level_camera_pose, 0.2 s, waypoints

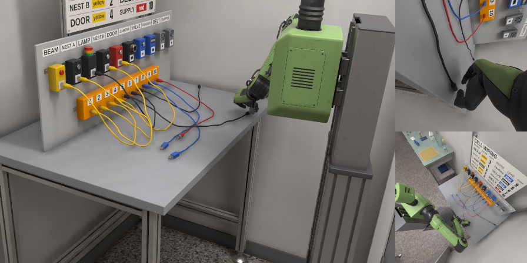R 243 653 1755, 42 70 58, -80 -2 61, 8, tips 18 31 106, 18 64 107, 6 44 74, -10 40 65. Base. Camera 676, 2 40 92, 100 -6 0
R561663689542570558420498561008t500500500i500500500m500500500r500500500 B500500500

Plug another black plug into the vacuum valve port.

R561668688541573555419501559004t501502499i500499500
